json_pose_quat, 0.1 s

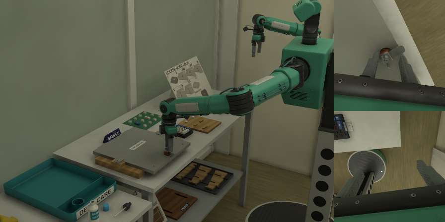R 433 -428 1188, 0 1 -100, 0 -100 -1, 110. L 543 574 948, 0 0 -100, -69 72 0, 41. Base. Camera -287 2186 1887, 43 -82 -38, -89 -46 0
{"right": {"position": [0.433, -0.428, 1.188], "rotation": [0.003, -1.000, 0.000, -0.002], "gripper": 0.110}, "left": {"position": [0.543, 0.574, 0.948], "rotation": [0.002, -0.375, 0.927, 0.002], "gripper": 0.041}, "base": [0.000, 0.000, 0.000]}

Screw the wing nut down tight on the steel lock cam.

{"right": {"position": [0.434, -0.428, 1.187]}, "left": {"position": [0.552, 0.573, 0.947], "rotation": [0.001, -0.374, 0.927, 0.001]}, "base": [0.000, 0.000, 0.001]}
